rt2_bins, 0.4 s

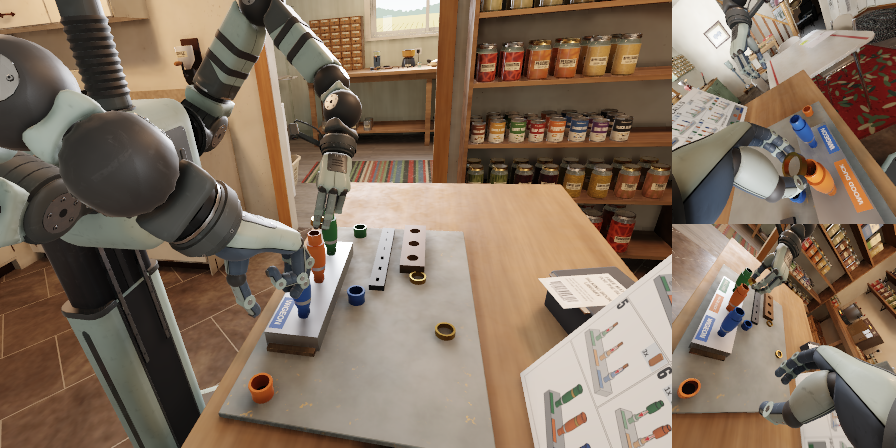R 428 -273 217, 0 1 -100, 58 81 1, 34, tips 13 16 105, 20 62 105, 5 62 105, -8 34 56. L 404 3 172, -26 -8 -96, -29 96 0, 27, tips 12 -19 105, 20 -58 105, 5 -58 105, -9 -35 49. Base. Camera 582 -566 460, -23 86 -45, 97 22 -8

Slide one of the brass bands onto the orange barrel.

0 128 128 128 128 128 128 148 128 128 128 128 128 128 128 128 128 128 128 128 123 128 125 128 128 128 217 128 128 128 128 128 128 128 128 128 128 128 128 128 128 128
